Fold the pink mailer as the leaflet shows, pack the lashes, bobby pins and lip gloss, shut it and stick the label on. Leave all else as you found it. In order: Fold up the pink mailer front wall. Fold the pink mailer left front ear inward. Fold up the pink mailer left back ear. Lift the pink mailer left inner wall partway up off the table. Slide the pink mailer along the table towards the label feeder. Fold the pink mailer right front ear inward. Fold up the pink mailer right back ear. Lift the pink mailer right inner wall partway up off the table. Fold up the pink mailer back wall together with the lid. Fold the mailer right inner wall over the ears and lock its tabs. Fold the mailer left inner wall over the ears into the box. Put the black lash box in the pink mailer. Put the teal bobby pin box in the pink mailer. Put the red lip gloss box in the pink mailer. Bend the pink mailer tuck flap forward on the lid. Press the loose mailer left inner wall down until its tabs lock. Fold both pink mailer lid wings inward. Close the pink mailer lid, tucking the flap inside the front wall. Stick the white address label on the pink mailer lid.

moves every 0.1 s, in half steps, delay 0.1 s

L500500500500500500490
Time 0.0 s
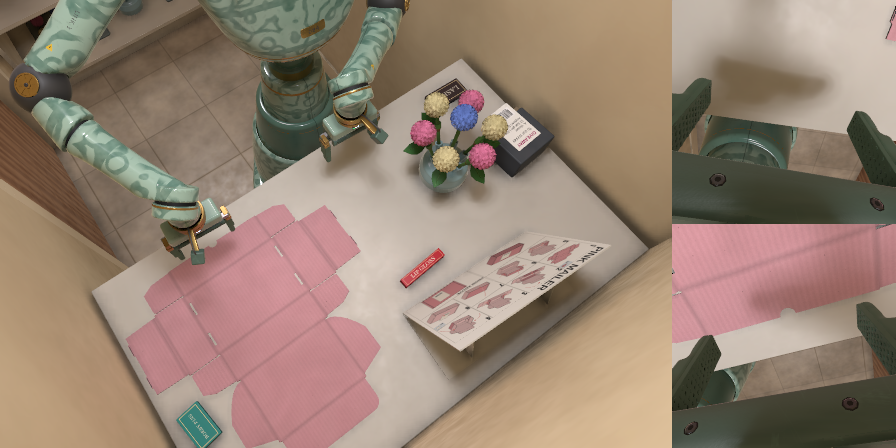C569 R429761343500600501415500447110e376680384 L508762401501600500415501448110e529721469

R527496506500498500500 L503494503499510499500
R571492514500494500500 L507486510497524497488
R603488522500492500500 L512482514497532497500
R613486523500490500496 L513482512498536496490
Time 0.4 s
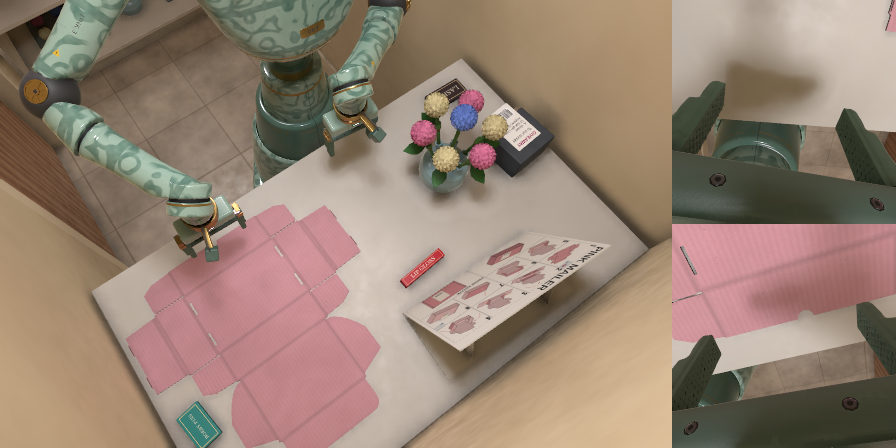C569 R438760345500600501417500445110e379682383 L509760402502600499410501457090e530721470

R614486521500490500500 L512482511498536496500
R610488520500490500500 L510482512498536496490
R610486520499490499500 L512482514498536496500
R610486523499490499500 L512482514498536496490
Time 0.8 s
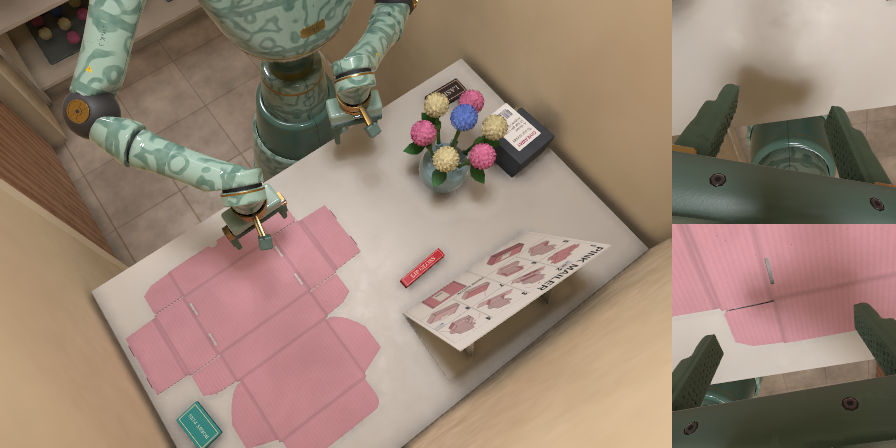C569 R462757349499600501421500439106e394688378 L511757405504600496402503483070e534721471

R610486523500490500500 L512482514498536496500
R610488523500490500497 L510482512500536494490
R613488523499492499500 L512482514500536494500
R608488521499492499500 L510482512500536494500e533494500
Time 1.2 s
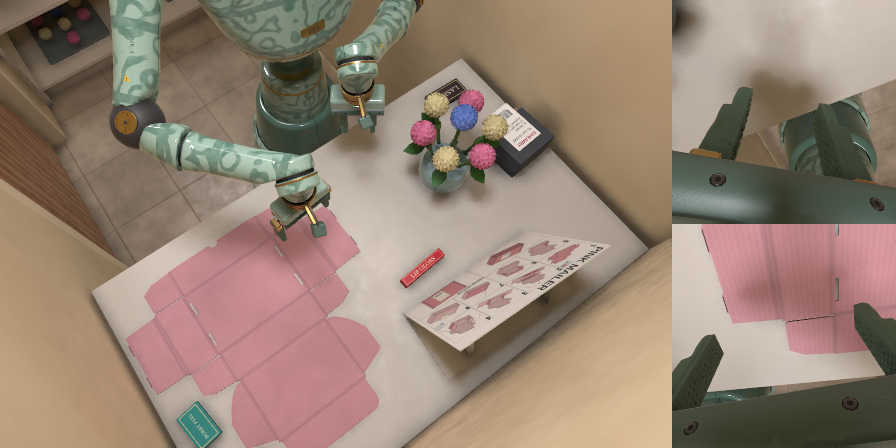C569 R485755353499600501425500433106e414692374 L514753407507600494401507509050e538721473

R611486521500490500495 L509486511500528497500e532490497
R611486521500490500497 Le520494496
R613488523499490499500 L501498501500502500500
R610488523500490497500
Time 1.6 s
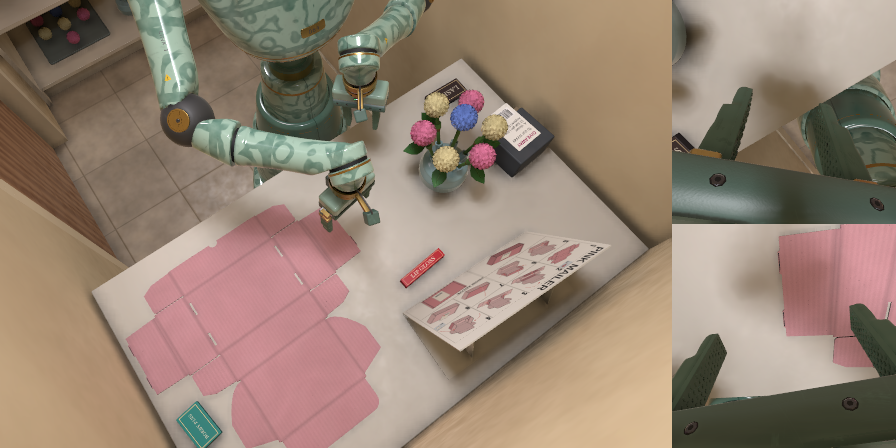C569 R508752357499600500430500429100e435692375 L515751409507599493403509524050e543720473

R581488518500492497500
R539494508
R507498501
hold
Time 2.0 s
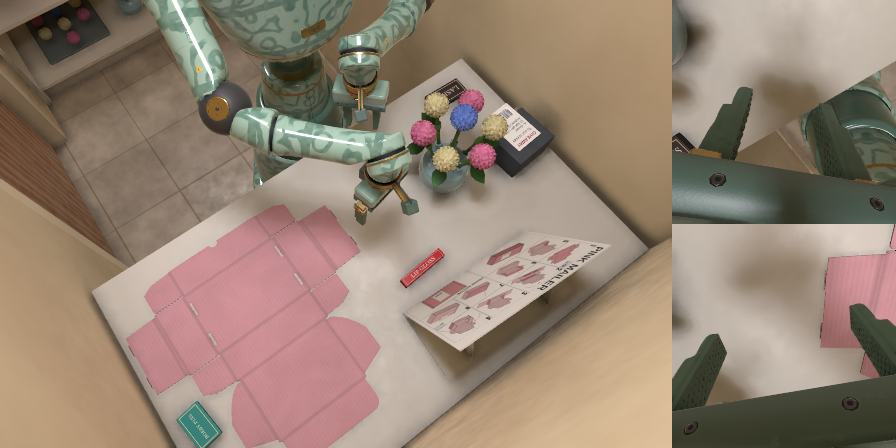C569 R522751360500600500433500426100e452689379 L516751409507599493403509524050e543720473

R499500499
hold
B500499500
B502493497
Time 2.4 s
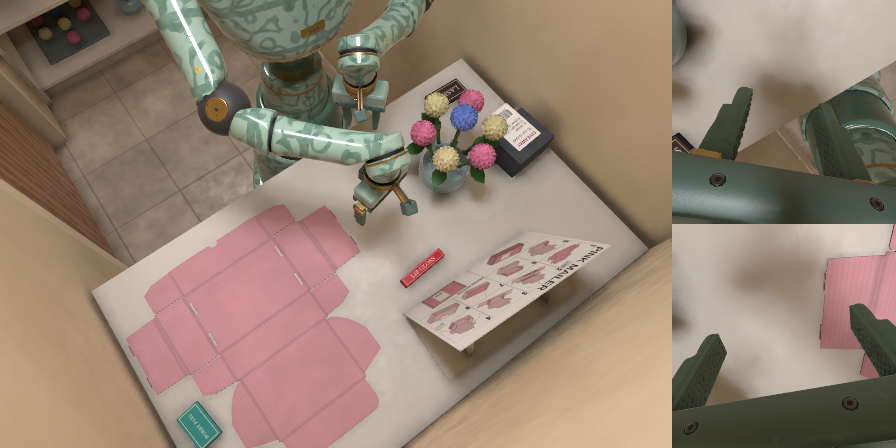C569 R522751360500600500433500426100e452689379 L515751409507599493403509524050e543720473

B504483492
R497500497500500500500 B507471486
R494500495 B510460482
B512451478
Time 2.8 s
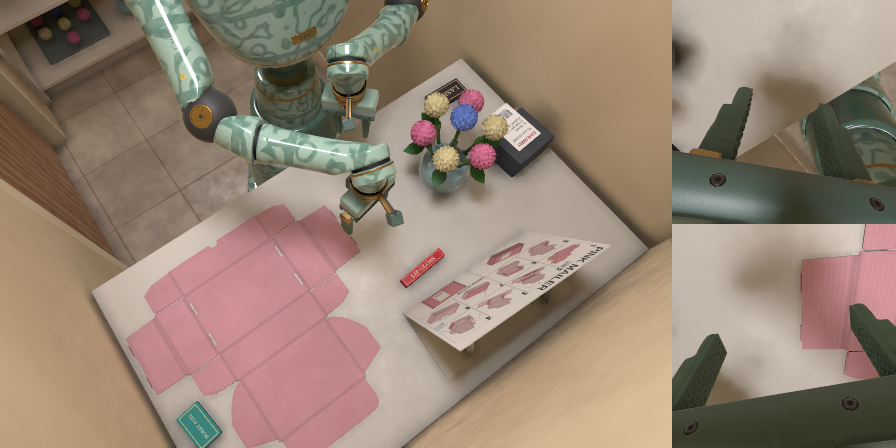C569 R513751353500600500431500427100e445689375 L508751402507599492404509526050e538720467

B513443475
B513439473
B514436471
B514437471
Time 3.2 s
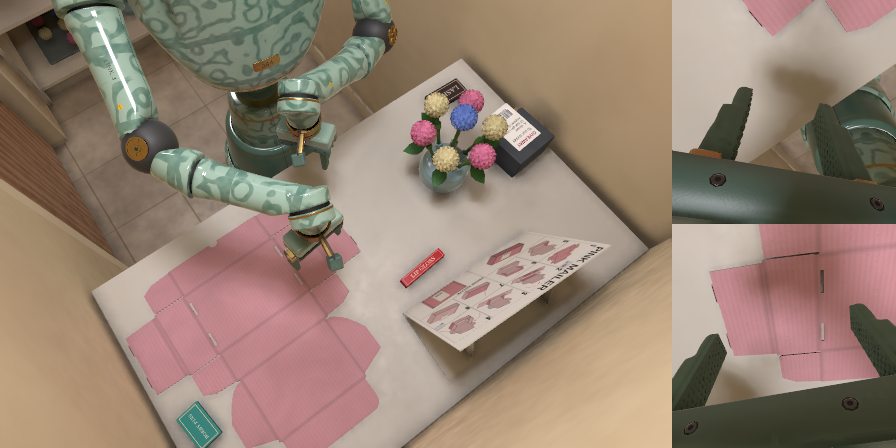C569 R485751333500600500426500433100e421689361 L484751382507599492406509533050e521720446

B514439472
B513445475
B511452478
B509461482
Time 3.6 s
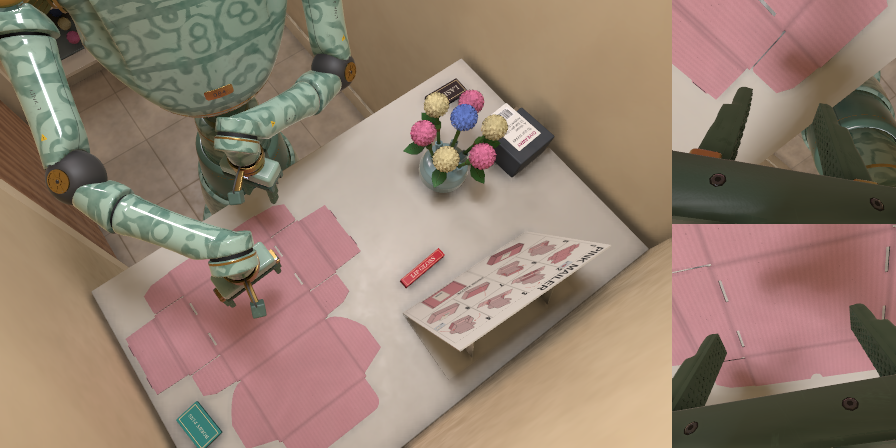C569 R455751314500600500421500439100e393689347 L458751363506599492409509540050e499720424

B507471487
B504483492
hold
hold
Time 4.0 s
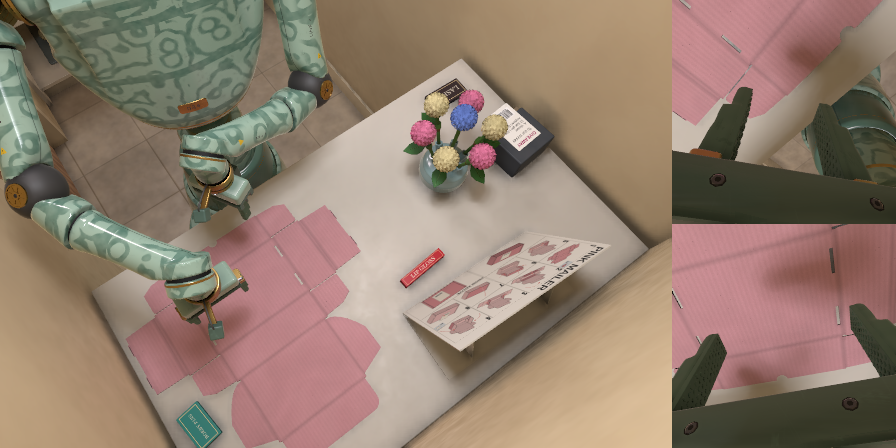C569 R442751307500600500419501441100e378689341 L446751356506599492410509544050e487720413

hold
hold
hold
hold
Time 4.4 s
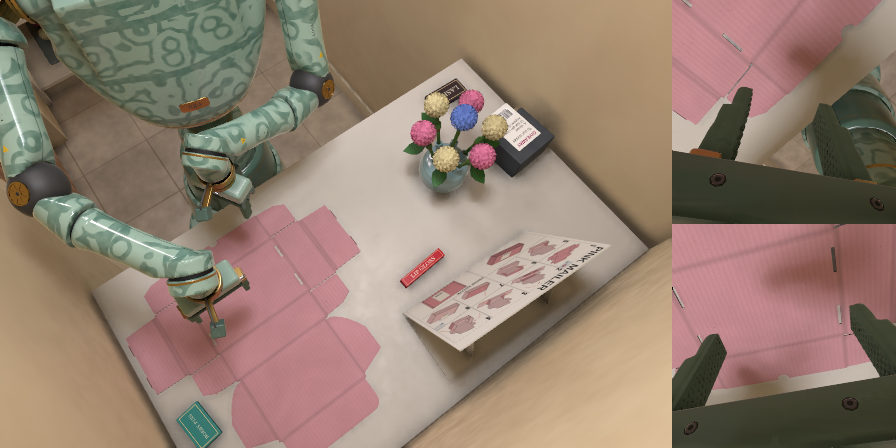C569 R443751307500600500419500441100e378689341 L447751356506599491410509543050e487720413

hold
hold
hold
hold
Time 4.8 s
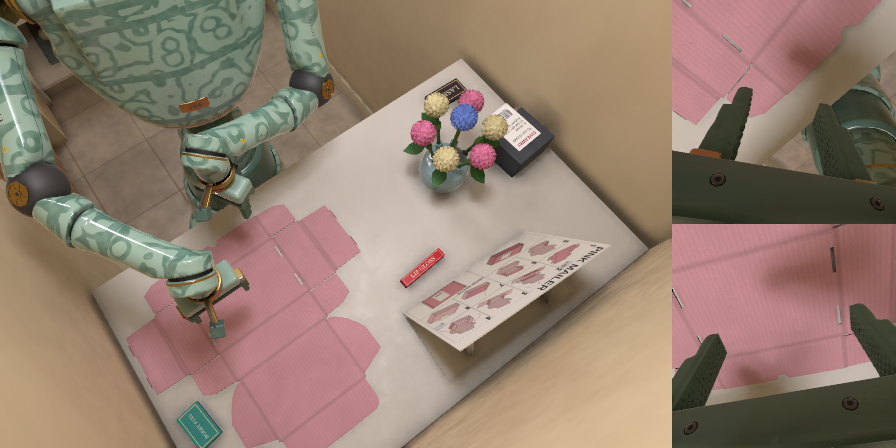C569 R442751307500600500419500441100e378689341 L447751357506599491410509543050e487720413

R500502500 L500502500e507500495
R500516500e501522501 L500514500e530500479
R500534500e500544503 L500532500e554502463
R499546501e500556503 L501546501e563502452
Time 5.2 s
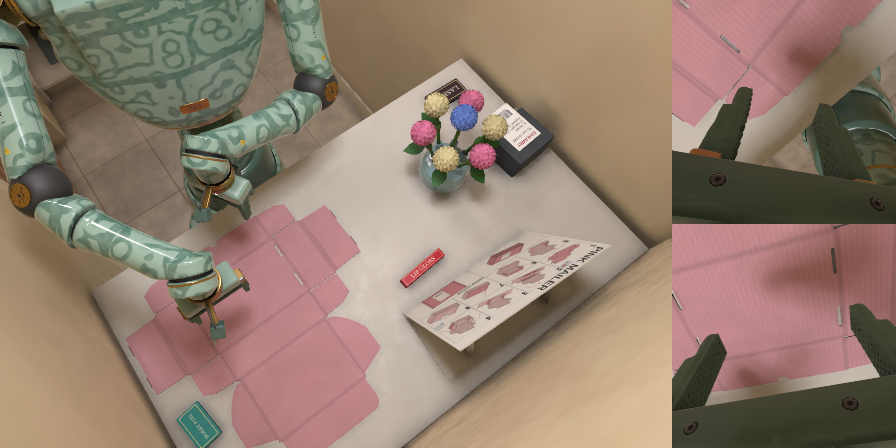C569 R442753307500600500419500441100e379691341 L447753356506599491410509543050e490720412

R500548500e500558500 L501550501e562496448
R500540500e499554499 L501542501e557488444
R499526501e497540497 L499526501e549472444
R499508501e499518499 L499508501e535462456
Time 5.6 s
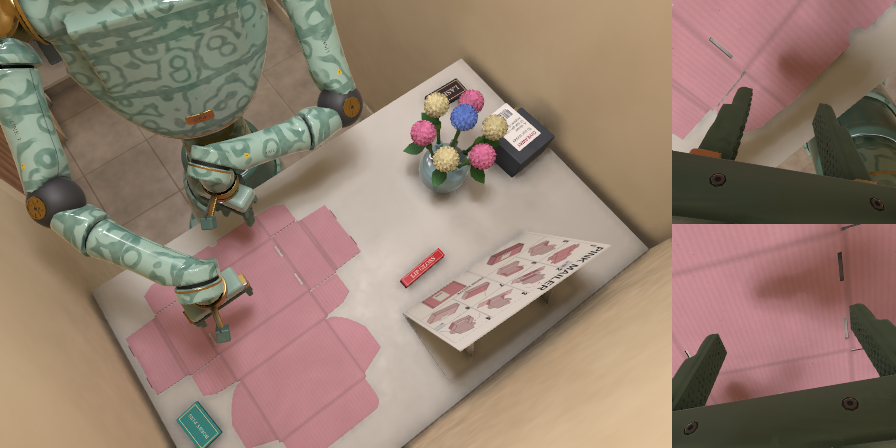C569 R442763307500600500419500441100e378703342 L447763356506599491410509543050e502720401

Le519472477
L500498503
hold
hold
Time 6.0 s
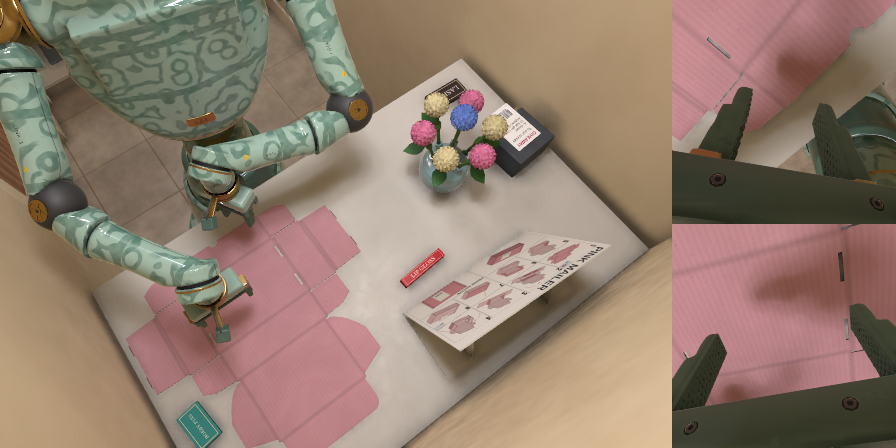C569 R442763308500600500419500441100e378705341 L447763357506599491410509543050e507715395

R498546496 L483526492501516499506
R497590494 L465552484504532498513
R495614493 L457566482506538497500
R497608492 L461568480504538498507
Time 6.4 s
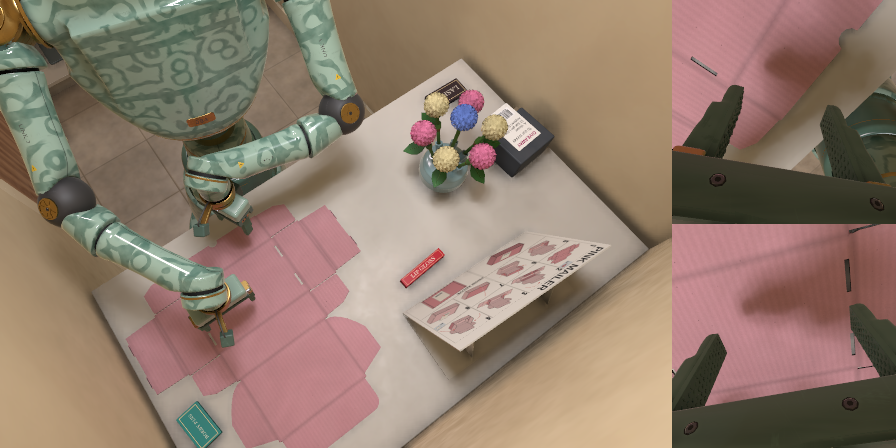C569 R442775307500600500419500441100e380708343 L443770354506600493417509556063e503717395

R498584496 L473576485503534500500
R499556499 L485580489503528500500
R499528501 L498558490500516500500
R499522501500500500500 L504534487
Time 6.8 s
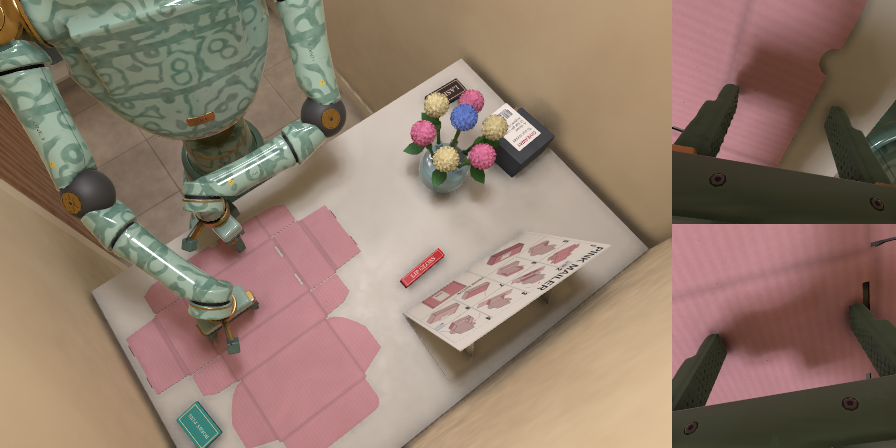C569 R442788305500600500419500441100e388710348 L438785352505600495431508572070e494721396

L512514478
L516506477
L513504480495500506500
L509502487488500510500
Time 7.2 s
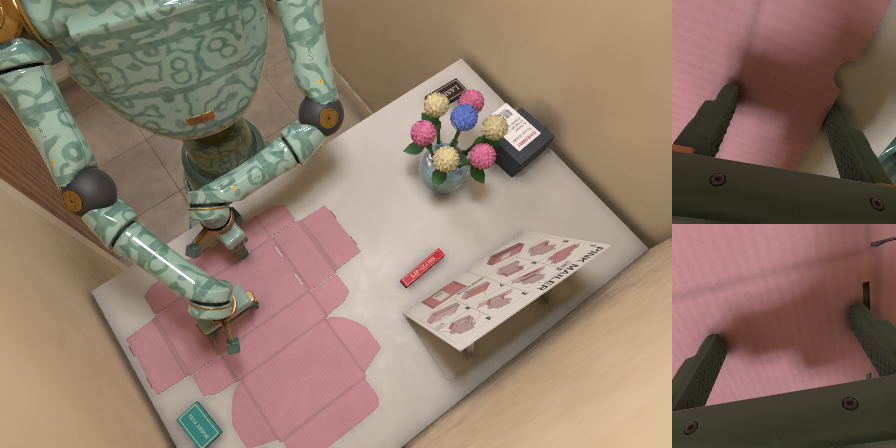C569 R442788305500600500419500441100e389709348 L439787349504600495432507573071e493721396

L508502488481500518500
L508500488474502522500
L508500491475504521500
L507500493481504515500
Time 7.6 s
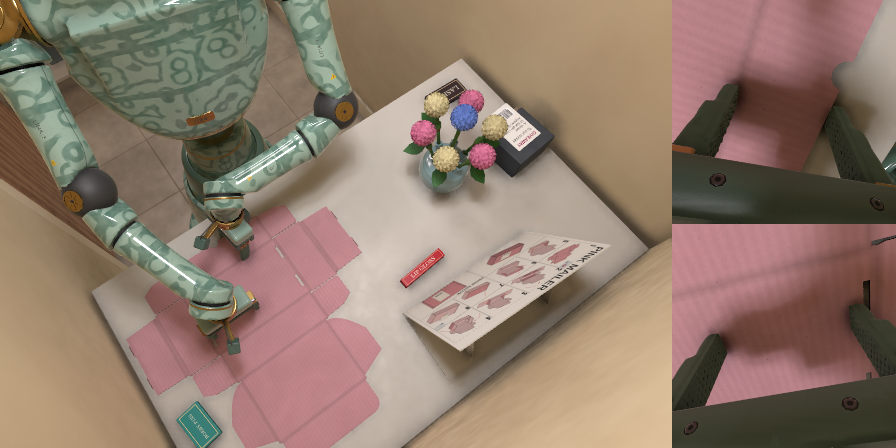C569 R442788305500600500419500442099e389709348 L440787348489598482433506574071e500723401

L504502493485504513500
L504502490486508512500
L502500489488518510500
L499500486487528505500
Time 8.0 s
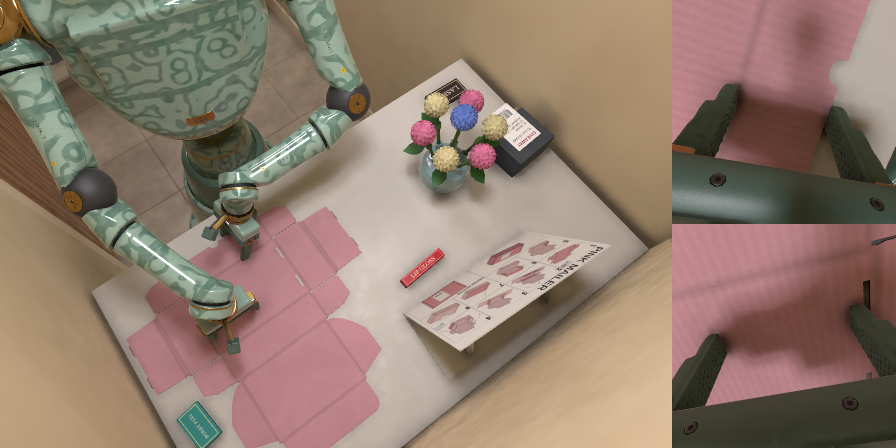C569 R442788305500600500419500442099e389709348 L439787348477594473438507578071e507723407

L498496487481528496500
L501492490475520485500
R496522504 L503482491471508476500
L505474491472500471500
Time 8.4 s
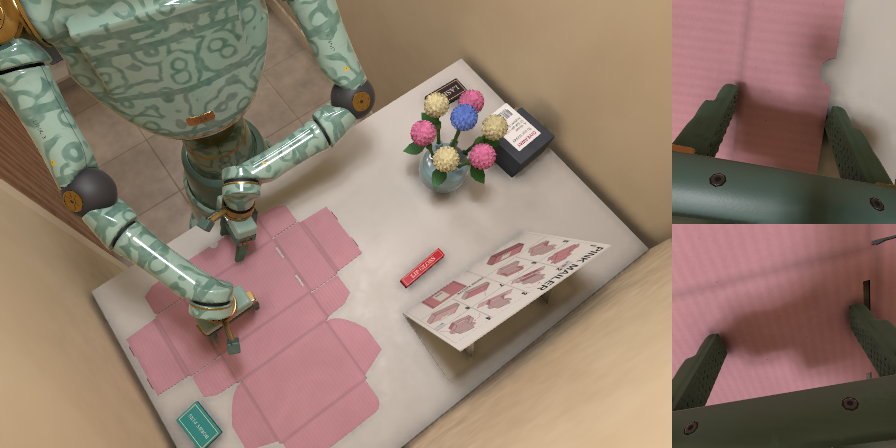C569 R442788305500600500419500442099e389709348 L438785347477591466451519585071e509723407

L508472488479494475500
L509476487486492479500
L511480485491490481500
L504482493494490480495
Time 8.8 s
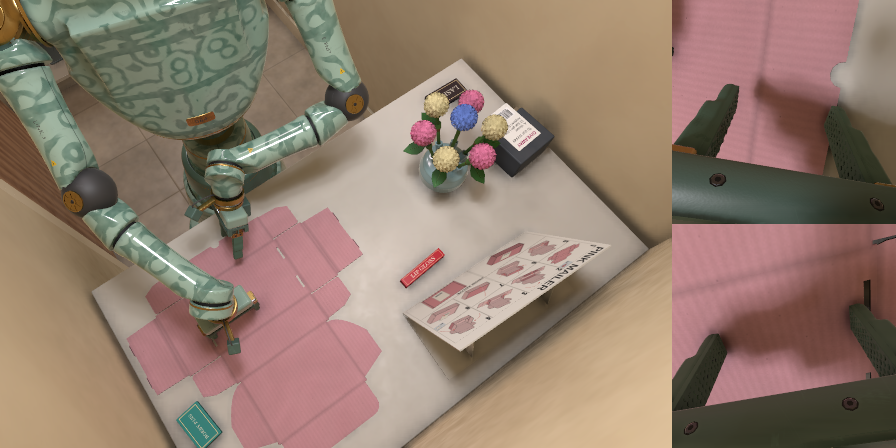C569 R442788305500600500419500442099e389709348 L440780346493589454452538580070e506725408

L507480493498490482500
L507480490499490483495
L508482491502488483500
L507484493504486484500
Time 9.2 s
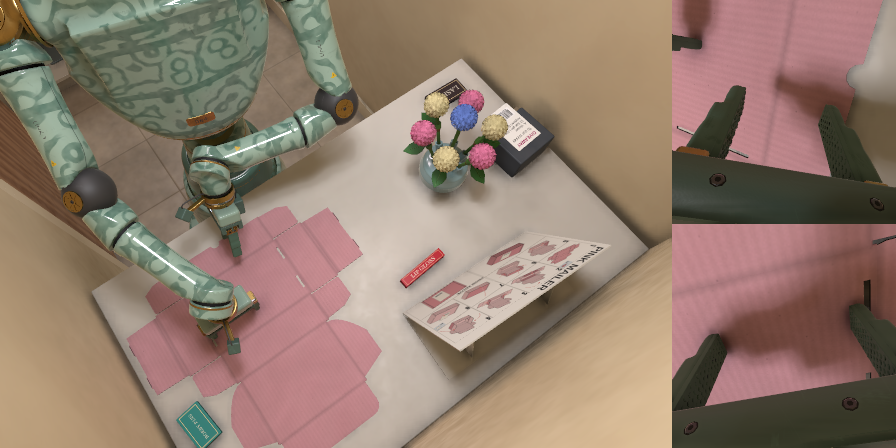C569 R442788305500600500419500442099e389709348 L441776345508588452452545575060e500726406

L505490494
hold
hold
L500500497
hold
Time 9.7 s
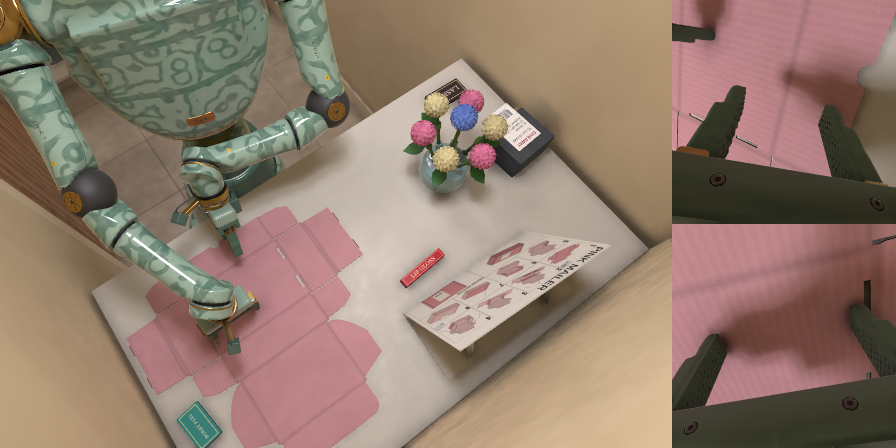C569 R442788305500600500419500442099e389709348 L442774344515588454451547573060e496727405

hold
L500502497
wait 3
L496500507510496504503
R496518504 L492500517522490509505
L492508520529488510500
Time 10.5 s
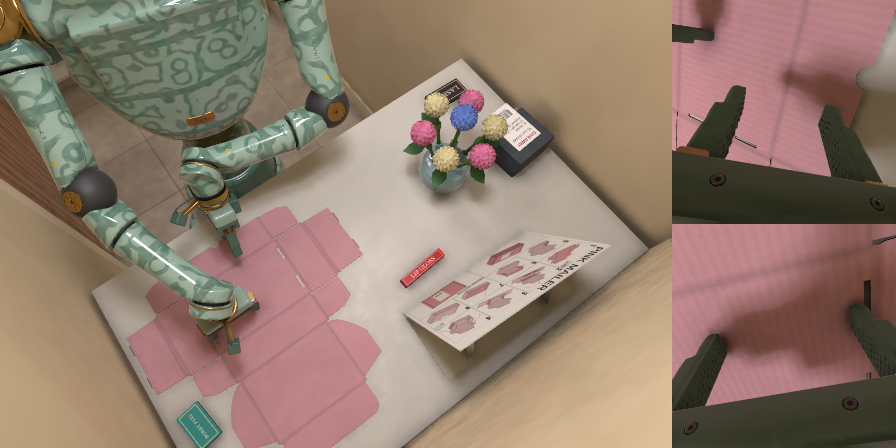C569 R442788305500600500419500442099e389709348 L441774345514590458448542574065e494728405

L494520519530488512500e486500495
L495526514529488510500
L496528510529488510505
L496528510529488510500
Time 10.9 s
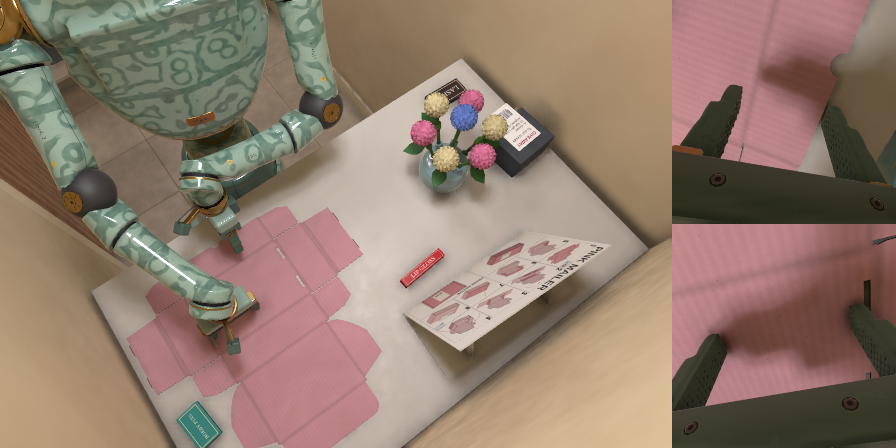C569 R442788305500600500419500442099e389709348 L440777349510597476440525576065e492728405

L497526509526488510500
L497516506516492506500
hold
hold
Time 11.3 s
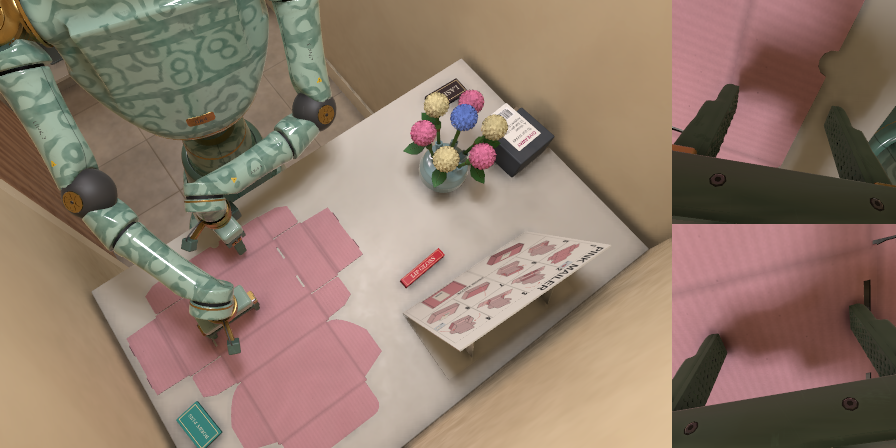C569 R442788305500600500419500442099e389709348 L439782351505600494433508574070e489728403

hold
hold
hold
L503502497
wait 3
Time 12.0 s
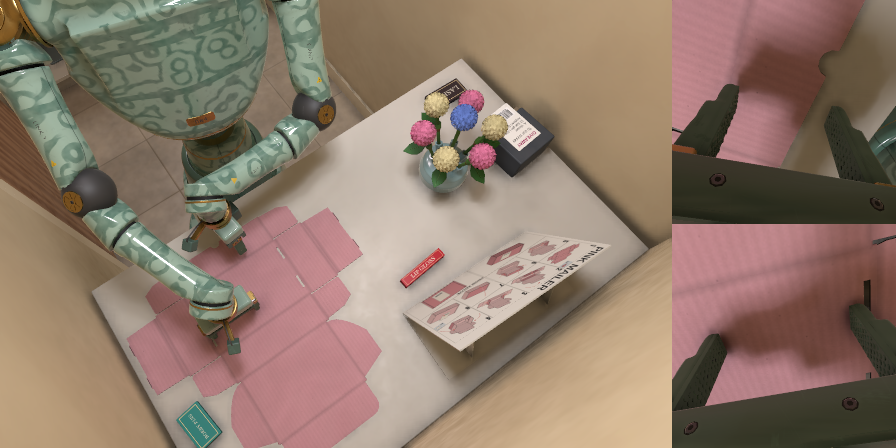C569 R442788305500600500419500442099e389709348 L439782350505600494433508574070e489728403

L501514499
L501526499
L504528496
L507520490
L512512481
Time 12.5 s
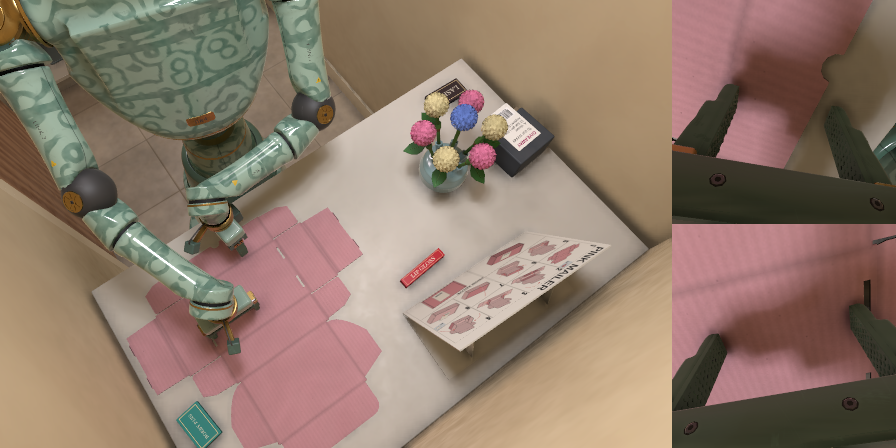C569 R442788305500600500419500442099e389709348 L440787350505600494433508574070e488728404

L515506475
L515504478
hold
L509504487
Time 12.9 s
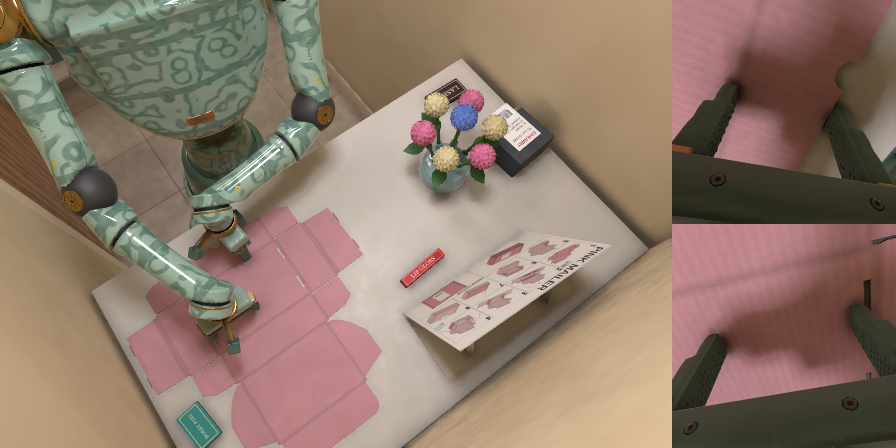C569 R442788305500600499419500442099e389709348 L441788348504600496434506575072e488727402

L507504490497498497500
hold
hold
L507502490492498503500
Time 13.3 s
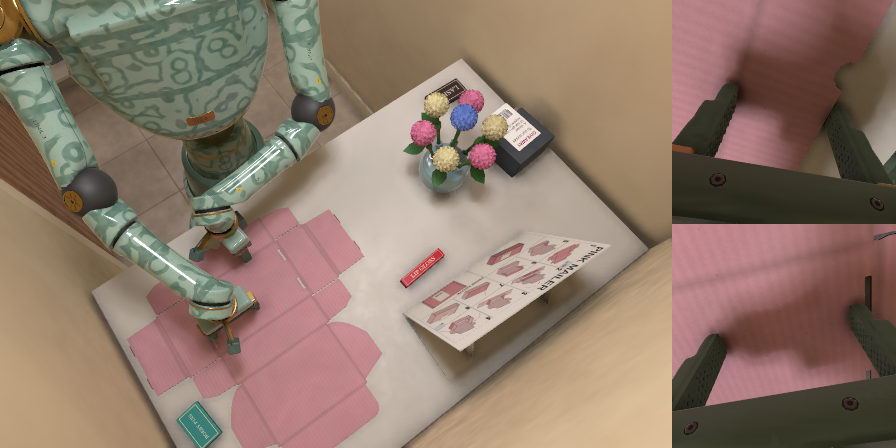C569 R442788305500600499419500442100e389709348 L441788348504600496434505575072e488727402

R497518503 L507502490485498510500
L507502490478500518500
L507500490474500522500
L510500490477502519500
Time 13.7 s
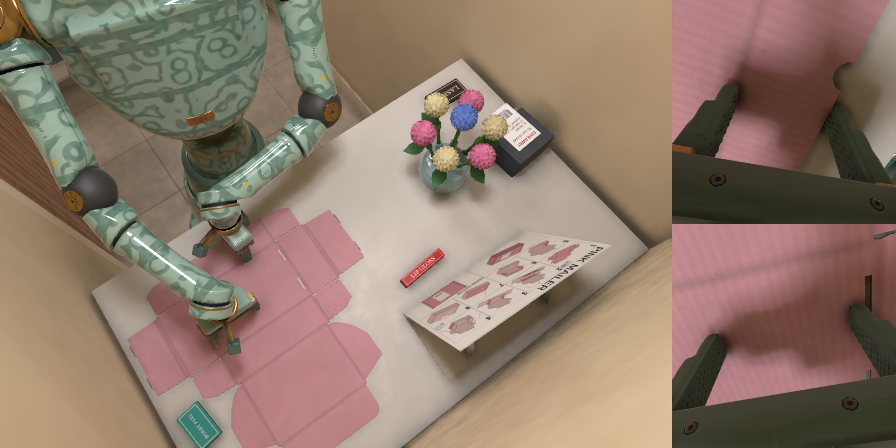C569 R442788305500600500419500442100e389709348 L441787347496599489434505575071e493728406

L508500491481504515500
L505500491483506512500
L504502493486504512500
L504502493490502507500
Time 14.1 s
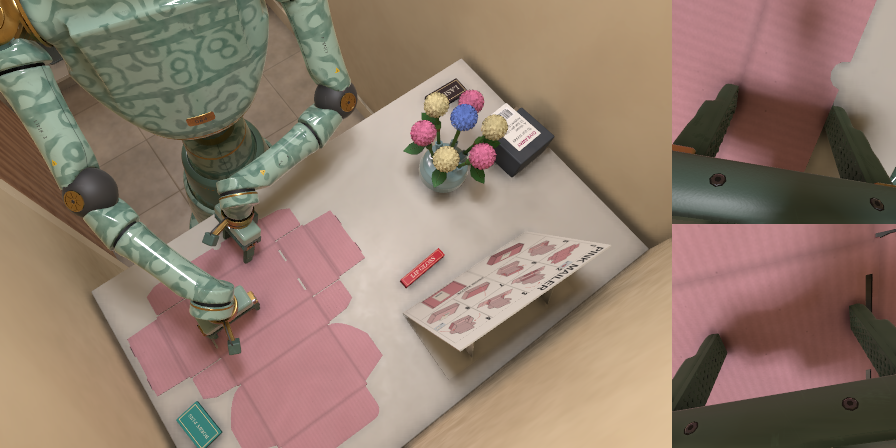C569 R442788305500600500419500442099e389709348 L441787347482596477436507576071e500729412

hold
hold
hold
L504502498504498490500
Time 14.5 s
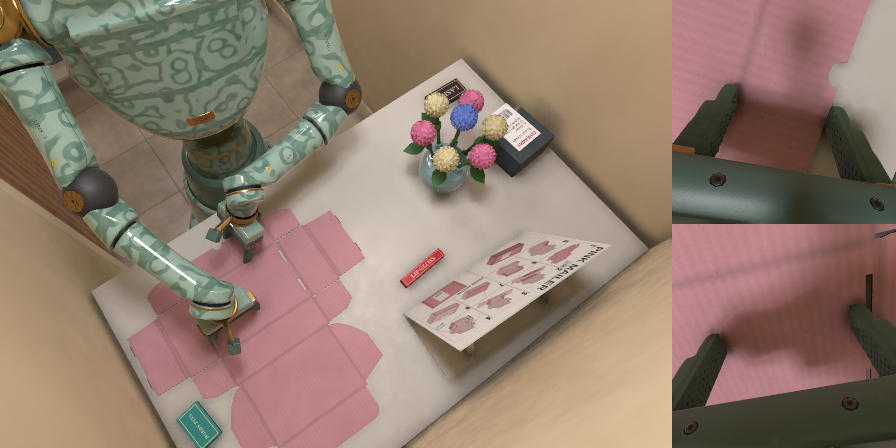C569 R442788305500600500419500442099e389709348 L441787347478594474436506577071e502730414

L502500504509496484500
L497498509515494481500
L495498512515494481500
L496500507515496481500
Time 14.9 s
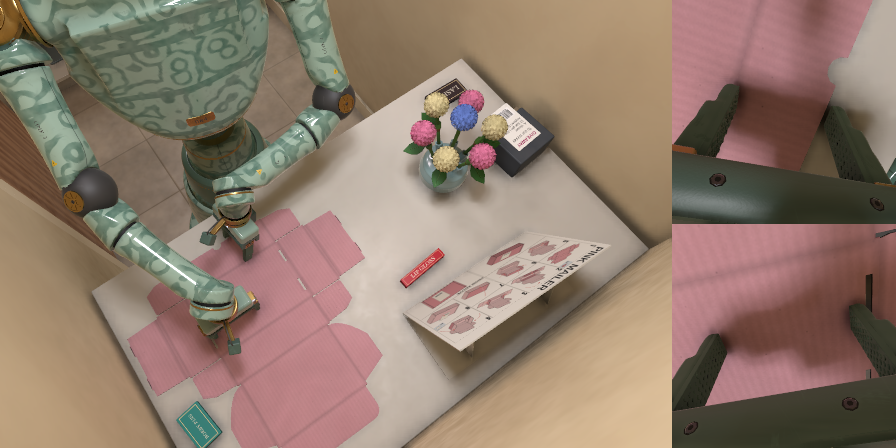C569 R442788305500600500419500442099e389709348 L441787348488597480435507575070e499729411

L499502501515498481500
L500504497518498481500
L500506497516498482500
L501510496510500490500
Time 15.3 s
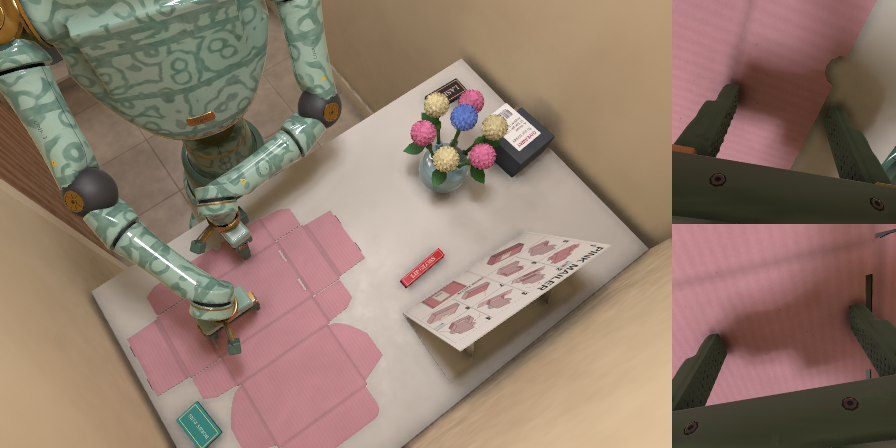C569 R442788305500600500419500442099e389709348 L441787349503600493434508575070e489728404

L503512497504500496500
L503514497
hold
hold
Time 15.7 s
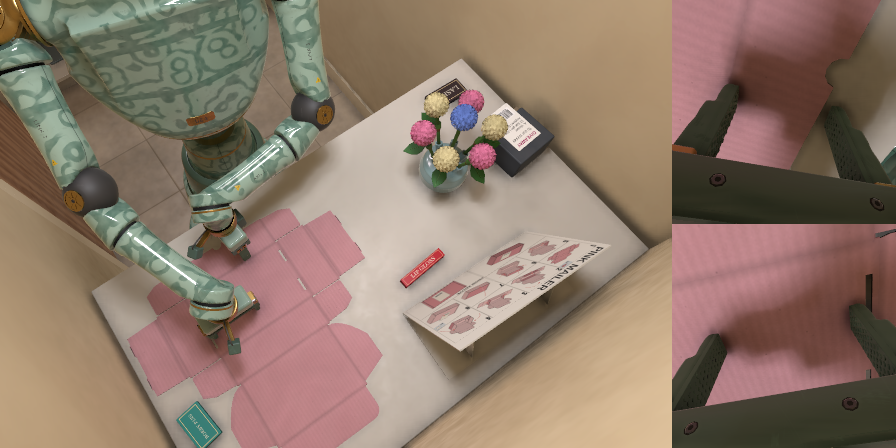C569 R442788305500600500419500442099e389709348 L441788349504600496435506575070e488727403

R496522504 L504508496
R496524504 L505504494
L512504484
L517506475496500499500
L517506475492500506500
